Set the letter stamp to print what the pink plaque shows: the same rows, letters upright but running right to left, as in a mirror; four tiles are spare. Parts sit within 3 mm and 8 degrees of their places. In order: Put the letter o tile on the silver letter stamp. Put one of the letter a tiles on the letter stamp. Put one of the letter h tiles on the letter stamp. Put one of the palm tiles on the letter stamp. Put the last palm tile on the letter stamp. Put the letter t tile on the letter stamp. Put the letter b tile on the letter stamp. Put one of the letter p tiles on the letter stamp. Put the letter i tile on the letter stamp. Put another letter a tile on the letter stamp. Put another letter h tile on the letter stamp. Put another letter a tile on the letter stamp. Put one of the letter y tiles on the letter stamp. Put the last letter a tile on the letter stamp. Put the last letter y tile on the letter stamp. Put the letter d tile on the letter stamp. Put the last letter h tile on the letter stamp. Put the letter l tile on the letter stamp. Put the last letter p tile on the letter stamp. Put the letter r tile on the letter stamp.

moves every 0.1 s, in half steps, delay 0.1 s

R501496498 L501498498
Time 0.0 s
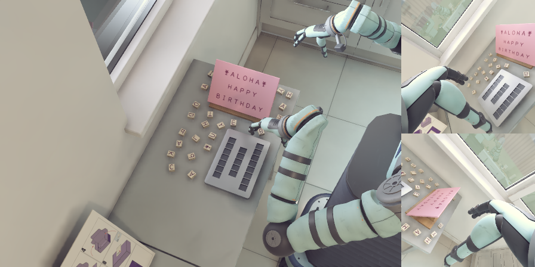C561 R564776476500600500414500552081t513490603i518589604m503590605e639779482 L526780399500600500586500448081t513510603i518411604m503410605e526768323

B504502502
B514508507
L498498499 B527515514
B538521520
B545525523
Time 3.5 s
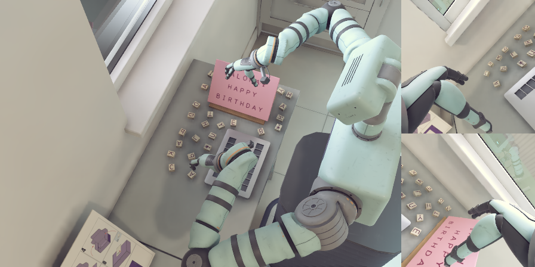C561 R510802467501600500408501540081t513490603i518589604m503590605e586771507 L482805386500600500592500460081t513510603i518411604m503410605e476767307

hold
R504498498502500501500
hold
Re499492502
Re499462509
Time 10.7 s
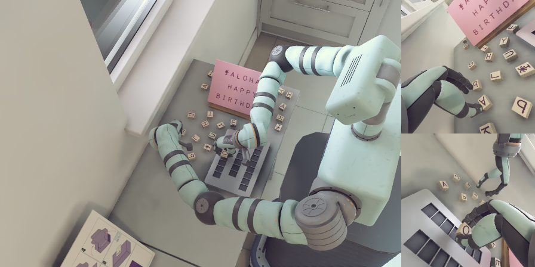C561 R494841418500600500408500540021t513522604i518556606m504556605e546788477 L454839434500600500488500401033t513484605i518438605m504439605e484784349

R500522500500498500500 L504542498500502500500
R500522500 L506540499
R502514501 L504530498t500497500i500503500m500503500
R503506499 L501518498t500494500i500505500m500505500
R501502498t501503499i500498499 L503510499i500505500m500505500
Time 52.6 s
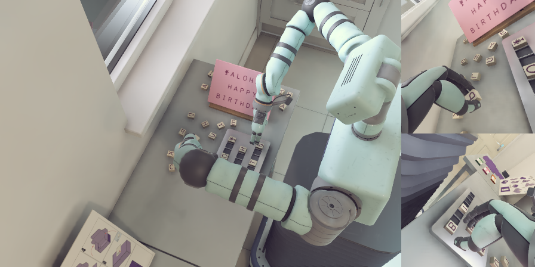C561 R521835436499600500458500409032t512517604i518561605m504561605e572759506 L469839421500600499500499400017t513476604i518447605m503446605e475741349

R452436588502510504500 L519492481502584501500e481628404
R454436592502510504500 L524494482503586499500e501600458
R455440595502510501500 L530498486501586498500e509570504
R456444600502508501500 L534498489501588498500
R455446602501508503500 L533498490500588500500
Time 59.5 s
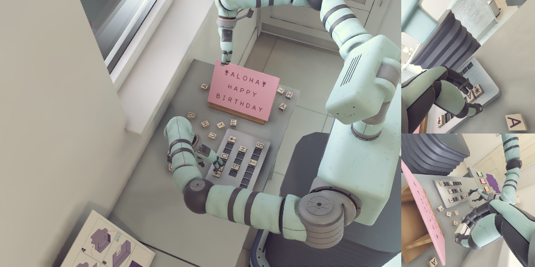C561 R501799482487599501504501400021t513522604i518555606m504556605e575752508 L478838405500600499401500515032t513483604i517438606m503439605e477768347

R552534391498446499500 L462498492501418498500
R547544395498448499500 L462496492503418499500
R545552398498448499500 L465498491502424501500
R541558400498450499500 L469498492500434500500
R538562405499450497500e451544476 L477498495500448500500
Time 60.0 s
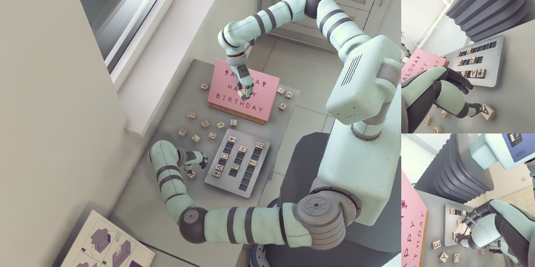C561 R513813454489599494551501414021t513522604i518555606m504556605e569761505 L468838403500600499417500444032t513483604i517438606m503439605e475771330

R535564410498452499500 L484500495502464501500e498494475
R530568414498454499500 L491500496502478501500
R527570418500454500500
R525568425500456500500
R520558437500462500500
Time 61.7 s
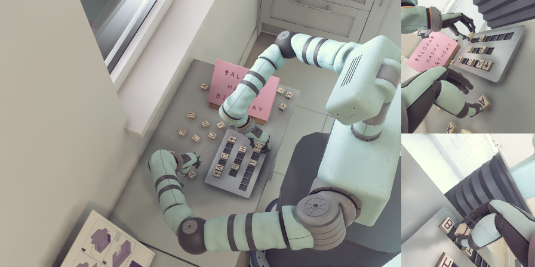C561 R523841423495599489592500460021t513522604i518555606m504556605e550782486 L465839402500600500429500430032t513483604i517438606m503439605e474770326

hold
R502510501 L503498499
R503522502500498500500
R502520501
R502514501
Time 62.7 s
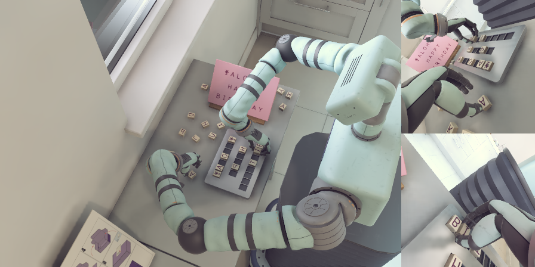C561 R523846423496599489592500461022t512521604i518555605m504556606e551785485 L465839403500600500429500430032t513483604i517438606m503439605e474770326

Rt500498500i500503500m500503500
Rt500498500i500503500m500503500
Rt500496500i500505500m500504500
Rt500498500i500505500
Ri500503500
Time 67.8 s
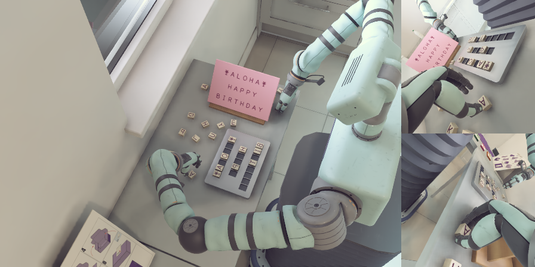C561 R550849469490599508437500422021t513522604i518556605m504556605e619759506 L465839403500600500429500430032t513483604i517438606m503439605e474770326

R501480498t500505499
R501470498
R501458484500496500500i500497500
R500450464500486500500
R494460436500472500500
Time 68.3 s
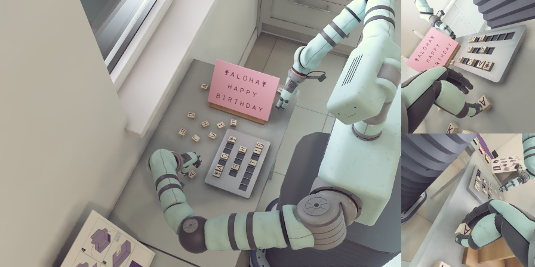C561 R550840466490599507441500419021t513522604i518556605m504555605e619753507 L465839403500600500429500430032t513483605i517438606m503439605e474770326

R486480408500456500500
R476492391500442500500
R464494391500434500500
R446492403500428500500
R430486416500422500500
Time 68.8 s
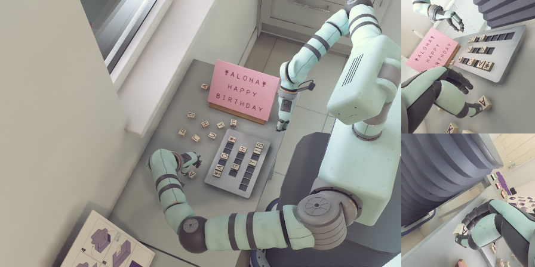C561 R541838439487599501492500400021t513522604i518556606m504555605e598774507 L465839403500600500429500430032t513483605i517438606m503439605e474770326

R417484437501420498500
R405488459501418498500
R396496480500418500500
R392502497500418500500
R401506505500424500500
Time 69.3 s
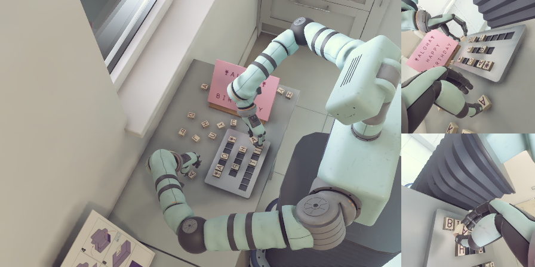C561 R514837429491599492566500425021t513522604i518556606m504555605e555779492 L465839403500600500429500430032t513483604i517438606m503439605e474770326

R418512509499436502500
R441516507501450503500
R466514501503466502500
R486508500503480502500
R497502501
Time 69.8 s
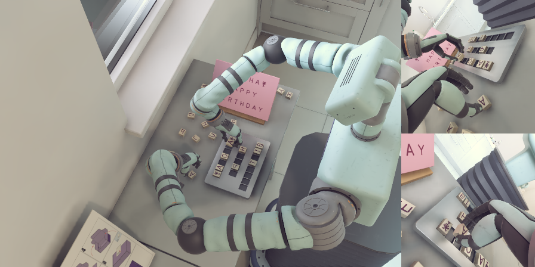C561 R499840430495599489592500460021t513522604i518556606m504555605e538778477 L465839403500600500429500430032t513483604i517438606m503439605e474770326

hold
hold
hold
R502498501500500500500
R502504504494498498500
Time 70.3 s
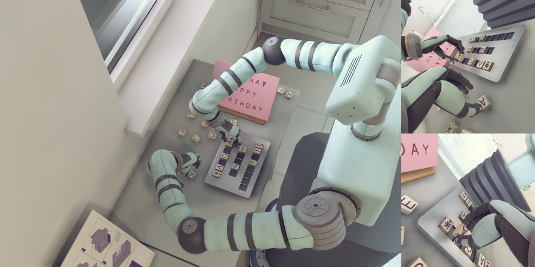C561 R499841430495599489592500460021t513522604i518556606m504555605e538778476 L465839403500600500429500430032t513483605i517438606m503439605e474770326

R503516507484494499500
R502520504484492499500
R502516501
R502512501
hold
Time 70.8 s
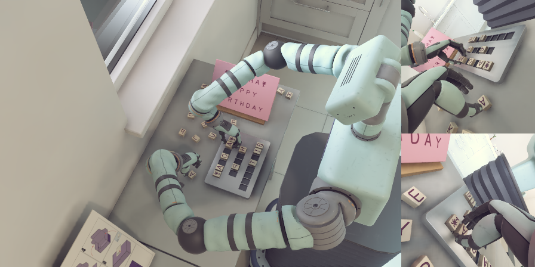C561 R499845430497598480593496464021t513522604i518556606m504555605e539782475 L465839403500600500429500430032t513483604i517438606m503439605e474770326

R503500499t500502500i500498500m500499500
Rt500499500i500499500m500499500
Rt500499500i500501500m500501500
Rt500498500i500502500m500502500
Rt500498500i500503500m500503500
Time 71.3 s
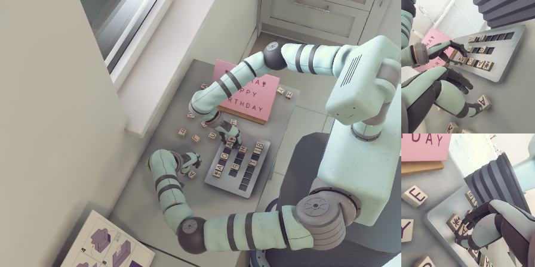C561 R499846430497598480593496464024t512521605i518557606m504556606e539782475 L465839403500600500429500430032t513483604i517438606m503439605e474770326

Rt500497500i500503500m500503500
Rt500497500i500504500m500505500
hold
hold
hold
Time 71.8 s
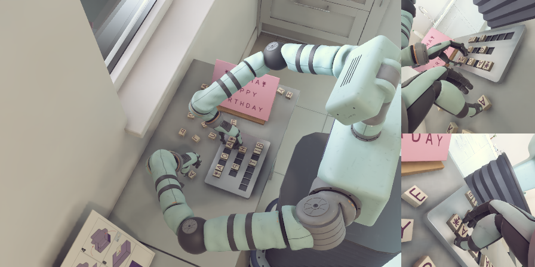C561 R499846430497598480593496464032t512517605i518562606m503562606e539782475 L465839403500600500429500430032t513483604i517438606m503439605e474770326

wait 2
R503494499
R503488499
R502480501
R502470501
R509464504504504501500
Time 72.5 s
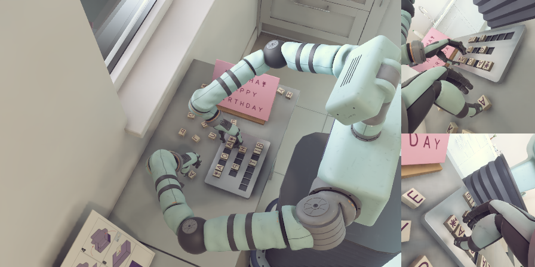C561 R499842431497598480593496464032t512517605i518562606m503562606e539780476 L465839403500600500429500430032t513483604i517438606m503439605e474770326

R518462512516510501500
R533452526516518501500
R551436543508528498500
R561424557504536498500
R564424563502538497500
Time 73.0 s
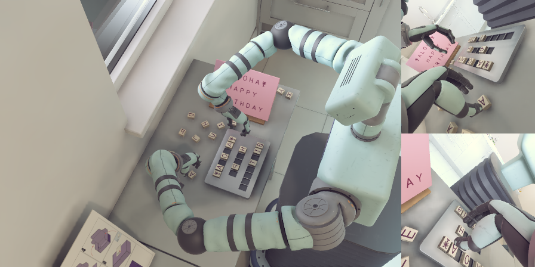C561 R509827440493599492583501445032t512517605i518562606m503562606e550769493 L465839403500600500429500430032t513483604i517438606m503439605e474770326

R566428567501538496500
R568430571501540496500
R571436575502542497500
R573442579501544496500
R575450582501548496500
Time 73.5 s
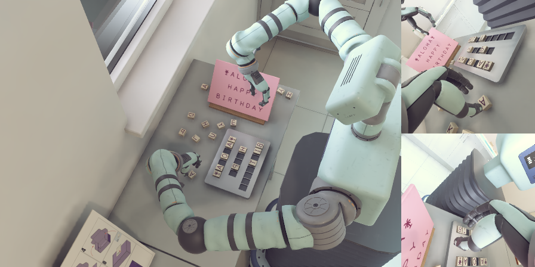C561 R528809460493600496556501417032t512517605i518562606m503562606e580753509 L465839403500600500429500430032t513483604i517438606m503439605e474770326

R579460587501552496500
R582478587501558496500
R584502583502566494500
R578532570500568493500
R563564546499566494500
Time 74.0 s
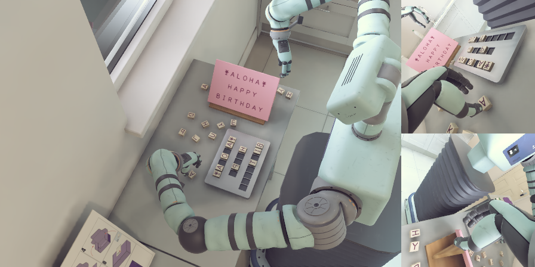C561 R550808483496600499501500400032t512517605i518562606m503562606e614734506 L465839403500600500429500430032t513483604i517438606m503439605e474770326

R546584521501560496500
R532592499501552496500
R520588484501542496500
R510576478501530498500
R504558479500522500500
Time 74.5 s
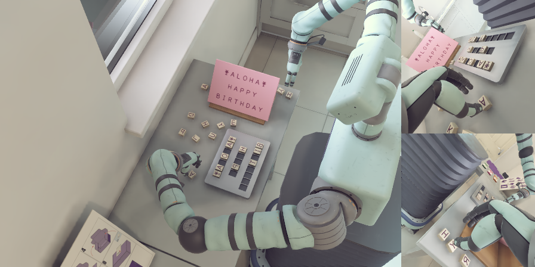C561 R558832484500600500457500410032t512517605i518562606m503562606e618738506 L465839403500600500429500430032t513483604i517438606m503439605e474770326

R502540482500514500500
R502522487502508501500e488516504
hold
R499498497
hold
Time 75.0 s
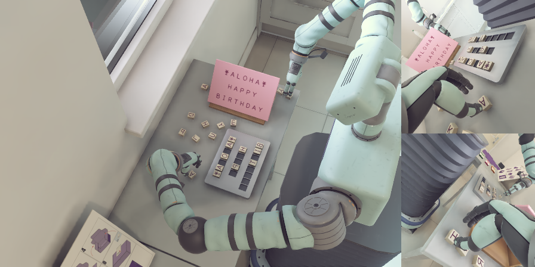C561 R558839482500600500450500413032t512517605i518562606m503562606e616741507 L465839403500600500429500430032t513483604i517438606m503439605e474770326

hold
R501522498
R498544499
R498542499
R500530500t500504500i500495500m500496500
R501518498t500506500i500493500m500494500
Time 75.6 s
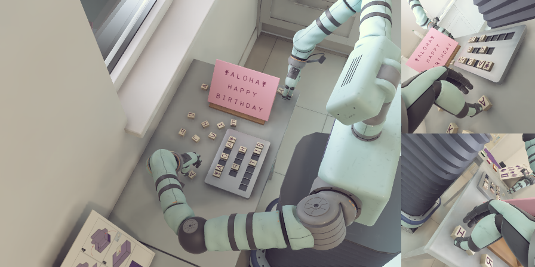C561 R557847482500600500450500413032t512517605i518562606m503562606e614749508 L465839403500600500429500430032t513483604i517438606m503439605e474770326

R501508498t500506500i500493500m500494500
R501502498t500505500i500494500m500494500
Rt500501499i500497499m500499499
Rt501504499i499496498m500499499
R501496498m500500499
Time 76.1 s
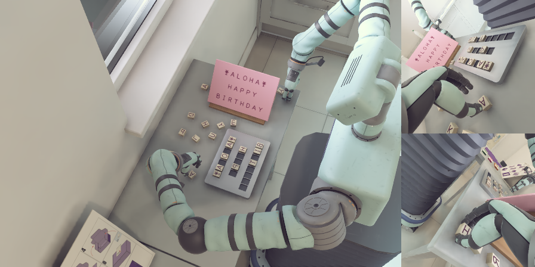C561 R558850482500600500450500413022t512521605i518555606m503556605e614751508 L465839403500600500429500430032t513483604i517438606m503439605e474770326

R501492498t501506499i500496499m500499500
R501484498
R501472496
R502464494500498500500
R506454487500492500500
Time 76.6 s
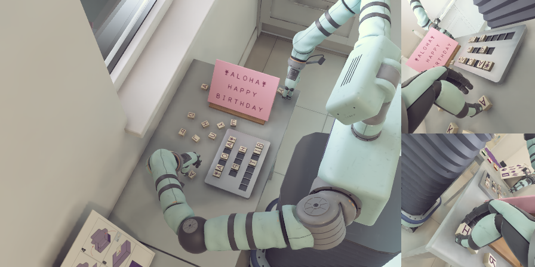C561 R557846482499600500451500413021t512522604i518555606m503556605e615746508 L465839403500600500429500430032t513483604i517438606m503439605e474770326

R511448476500484500500
R511446450500466500500
R507448423498448499500
R492464402499436497500
R474482390500430500500e425562520
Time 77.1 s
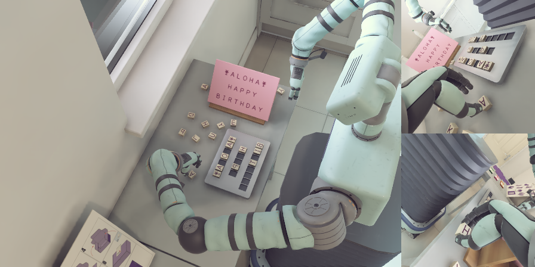C561 R559833469500600500480500402021t512522604i518555606m503556605e613744508 L465839403500600500429500430032t513483604i517438606m503439605e474770326

R458500389500430500500
R447512394500434500500
R441516397500438500500
R437518402500440500500 L502496497
R434518404500444500500
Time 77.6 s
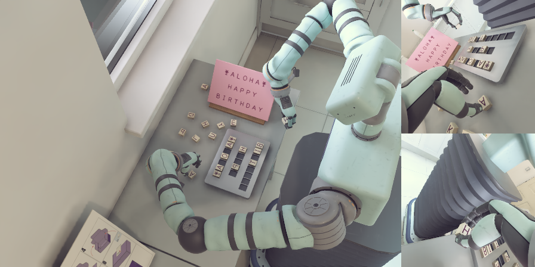C561 R545835440500600501543501410021t512522604i518555606m503556605e576768506 L465839403500600500429500430032t513483604i517438606m503439605e474770326

R429514404500444500500
R425506406499446502500
R424500412499448502500
R433502423499454502500
R443506437499462502500
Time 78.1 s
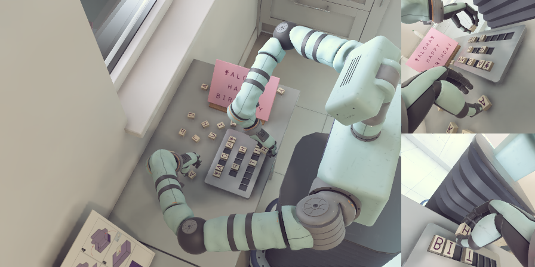C561 R525839415501600501582500443021t512522604i518555606m503556605e540775481 L465839403500600500429500430032t513483604i517438606m503439605e474770326

R458508454499472502500
R474506471499482502500
R487502487
hold
hold
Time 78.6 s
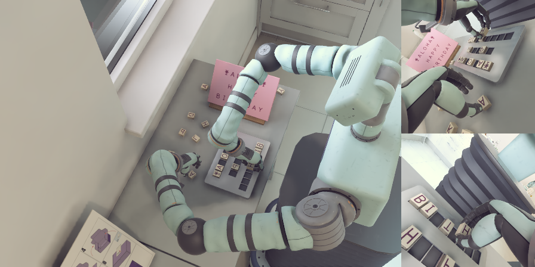C561 R516841406500600500592500460021t512522604i518555606m503556605e533776469 L465839402500600500429500430032t513483604i517438606m503439605e474770326

R504498501
hold
hold
R502498501
R503498502
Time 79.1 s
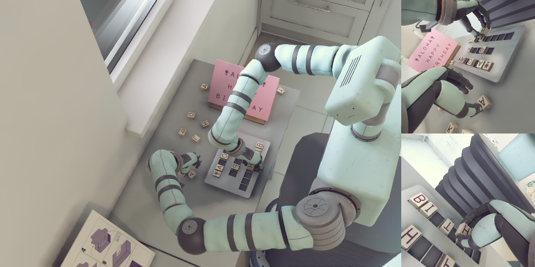C561 R516841406500600500592500460021t512522604i518555606m503556605e533776469 L465839403500600500429500430032t513483604i517438606m503439605e474770326

R503498502
hold
hold
R502512501500502500500 L502522501
R503524502500504500500 L502544501
R503522502 L502542501
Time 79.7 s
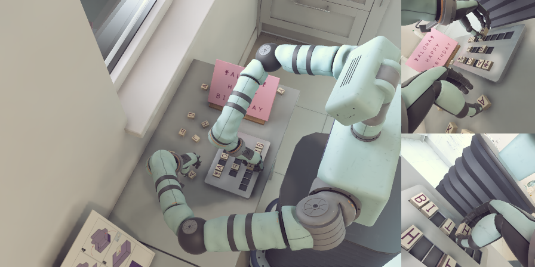C561 R516843406500600500591500459021t512522604i518555606m503556605e534779469 L465843403500600500429500430032t513483604i517438606m503439605e475773327

R502514501 L503530499t500497500i500504500m500503500
R503506499 L503518499t500494500i500506500m500505500
R503502499t501504499i499497499 L503510499i500507500
Rt500501500i500499500 Lt500495500i500506500m500505500
Rt500499500i500501500m500501500 Lt500501500i500502500m500505500
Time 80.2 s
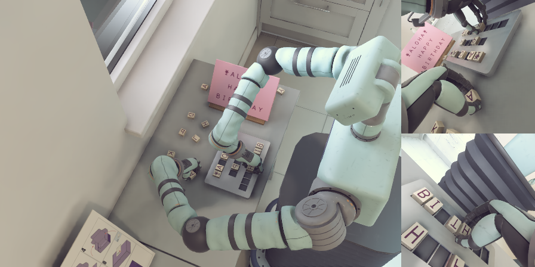C561 R516846406500600500591500458021t512522604i518555605m503556605e534780469 L465850403500600500429500430022t513478605i517444606m503443605e477777329

Rt500499500i500502500m500502500 Lt500498499i500503499m501500500
Rt500498500i500503500m500503500 Lt500495499i500504499
Rt500497500i500503500m500503500 Lt501493499i500504499m500500499
Rt500495500i500505500m500505500
Rt500494500i500505500m500505500 Lt501495499
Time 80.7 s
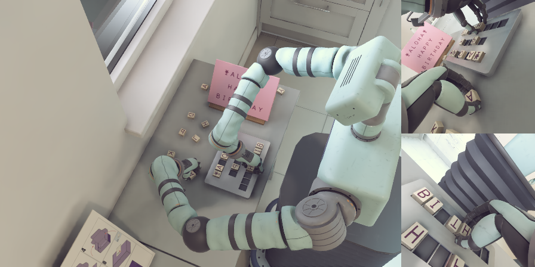C561 R516846406500600500591500458026t512519604i518557605m503559605e534780469 L465849403500600500429500430021t513478605i518445606m504444605e477777329

Ri500505500m500505500
Rt500496500
Ri501503500
hold
Rt501502500i499500500
R503492499t501506500i499497500m500499500 L503492499
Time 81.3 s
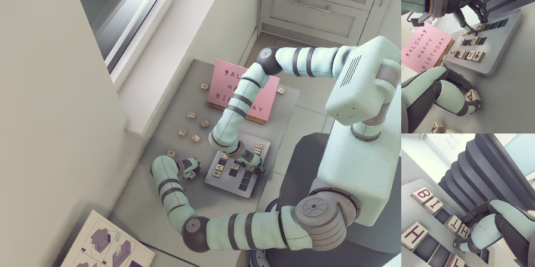C561 R516846406500600500591500458037t512514604i519563605m503564605e534780469 L465849403500600500429500430021t513478605i518445606m503444605e477777329

R503486499 L503484499
R502474501 L503474499
R503464502500502500500t500499500i500501500m500499500 L504464501500502500500
R506458509500504500500m500499500 L523454508500516500500
R511452519500506500500 L547452516500536500500e494472524
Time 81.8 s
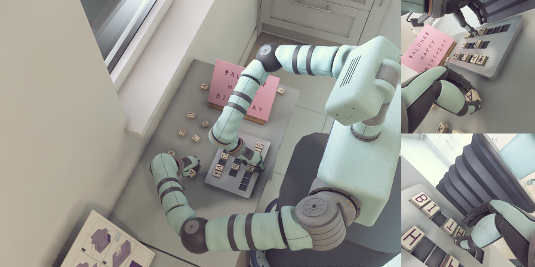C561 R516840407500600500590500457031t513518604i518561605m503562605e534776472 L466843403500600500427500431021t513478605i518445606m503444605e475773328

R529442540500510500500 L577468529500560500500e498482554
R551434562500514500500 L604486539500580500500
R568444578498514499500 L613496543497588501500
R582458587498512499500 L612498540497588501500
R589474591501510498500 L600502537500578500500
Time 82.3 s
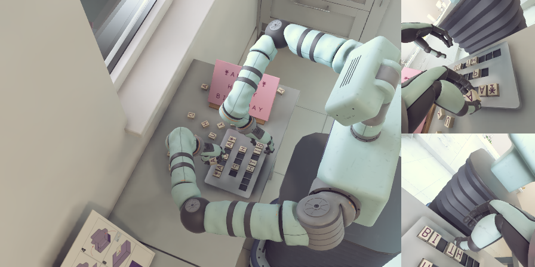C561 R528826422499600500585501448032t513517604i518561605m503562605e549765493 L490838412500600500400500492021t513478605i518445606m503444605e478771348

R589486591501510498500 L584506529500566500500
R587496590501508498500 L560508518500548500500
R586506592502508497500 L538506511500530500500
R581514596501508496500 L519502503501516498500
R576518600501506498500 L506500499
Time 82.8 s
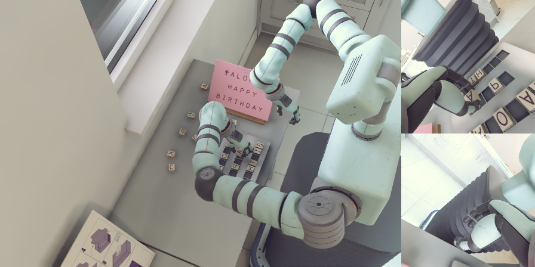C561 R552824448499600500580501440032t513517604i518561605m503562605e583756509 L508841419500600500408500539021t513478605i518445606m503444605e485774362

R567524603501506498500 L501498498
R553532606501506498500e580462502
R524538606501506498500
R491540602503504499500
R460536579503502499500
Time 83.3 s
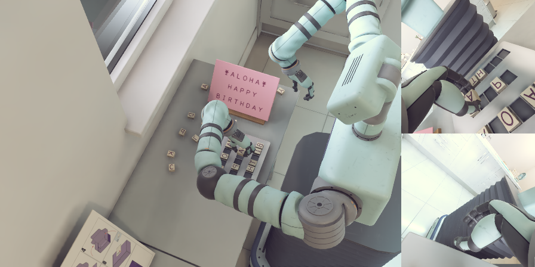C561 R563834480500600499576500435032t513517604i518561605m503562605e600750510 L508841419500600500408500540021t513478605i518445606m503444605e485774362

R440526552
R442514527
R459506512502500501500
R479502503
Lt499495499
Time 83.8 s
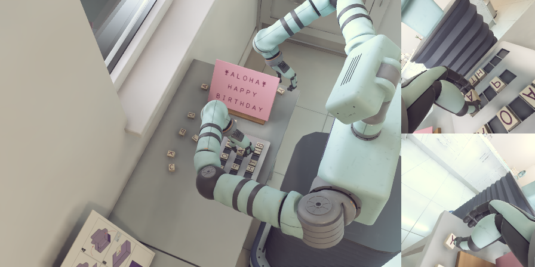C561 R551839488500600499575500434032t513517604i518561605m503562605e591756510 L508841419500600500408500540021t513478605i518445606m503444605e485774362

hold
hold
hold
hold
L501498496
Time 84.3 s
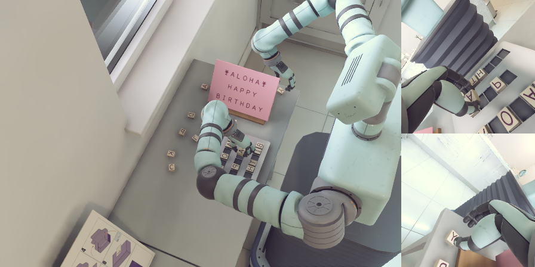C561 R551839488500600500575500434032t513517604i518561605m503562605e591756510 L508841419500600500408500540021t512478604i518445606m503444605e485774362

R501496496 L499498494
hold
Lt502495499
hold
hold
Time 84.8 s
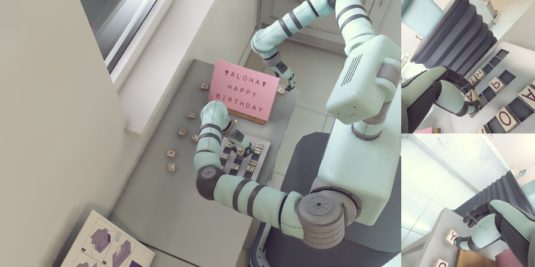C561 R551839487500600500576500434032t513517604i518561605m503562605e591756510 L507841418500600500408500540021t513478604i518445606m503444605e485774362

R498522499 L502510497499492502500
R497544501 L502522497500486500500e502510497
R498542499 L499522497500490500500
R499530497t500503500i500498500m500498500 L499514497
R501518498t500505500i500495500m500492500 L502508497
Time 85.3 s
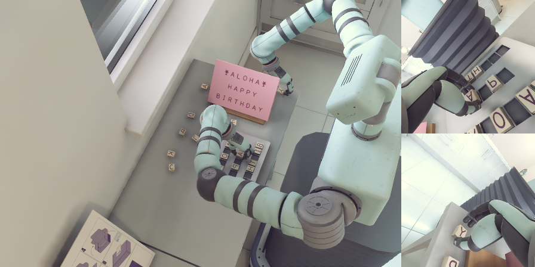C561 R550848488500600500576500434031t513518604i518561605m503561605e589762509 L507846418500600499406500534021t513478605i518445606m503444605e486776362

R502508497m500495500 Lt500496499i500503499m500501500
R502502497t500504500i500495500m500495500 Lt500499500i500501500
Rt500504500i500495500m500496500 Lt500501500i500499500m500499500
Rt500499500i500497500m499500500 Li500498500m500498500
Rt500504499i500499499m500500499 Lt501502500i500497500m500497500
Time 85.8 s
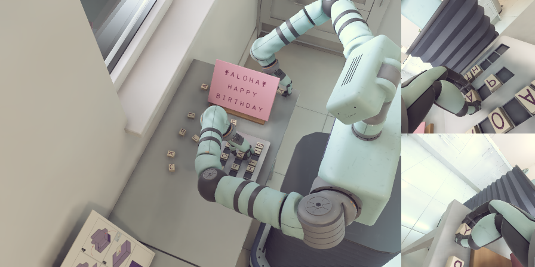C561 R550850488500600500576500434022t513521605i518555606m503555605e588763509 L508846418500600500406500534023t512480605i518445606m503443605e486776362

Lt501502500i500497500m500497500
Rt500506499i500498500m500498500 Lt501505500i500493500m500496500
Ri500497500 Li500492500m500498500
Rm500497500 Lt500504500i500493500
Rt500504499 Lt500503500m500499500
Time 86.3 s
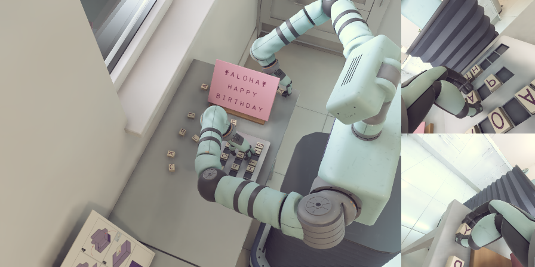C561 R550850488500600500576500434021t513522604i518556606m503555605e588763509 L508846418500600500406500534033t513484604i518437605m503439605e486776362

hold
hold
Lt500499500i500501500
R501492498 L501492498t500495500i500502500m500501500
R501484498 L501486498i500503500
R501474498 L501474498t500495500m500502500
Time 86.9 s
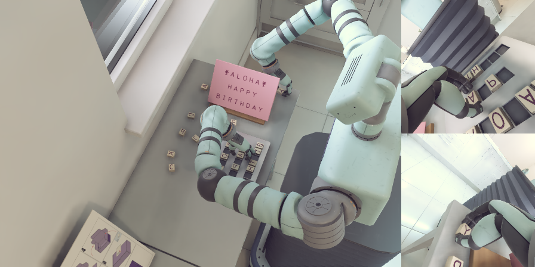C561 R550848488500600500576500434021t513522604i518555605m503555606e589762509 L508845418500600500406500534031t513482604i518438605m503439605e486776362

R502464497 L500466493500498500500t500501500i500501500m500499500
R507454497 L492468476500490500500m500499500
R513444499 L479470455500480500500
R518426495 L463464428501466498500
R518410490 L451458403501454498500
